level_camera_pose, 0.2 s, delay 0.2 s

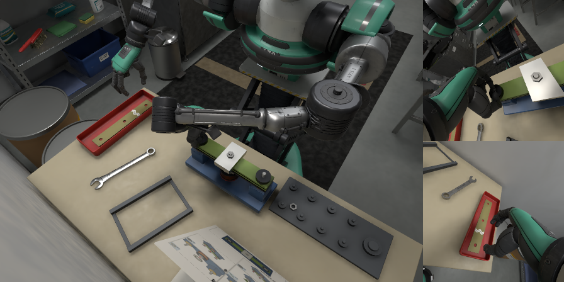R -273 589 669, 1 100 0, -75 1 -67, 54, tips 15 12 125, 24 81 125, 7 81 125, -10 40 66, -22 39 60. L -49 589 450, 0 100 0, -42 0 -91, 4, tips 21 -33 106, 19 -59 108, 7 -45 63, -10 -43 56, -22 -42 50. Base. Camera 1542, -2 80 60, 100 3 0
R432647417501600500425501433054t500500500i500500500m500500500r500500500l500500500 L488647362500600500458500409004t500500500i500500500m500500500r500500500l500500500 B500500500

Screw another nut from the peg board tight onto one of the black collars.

Rt500501500r500500499 L488647362500600500461500408004t500501500i500499500
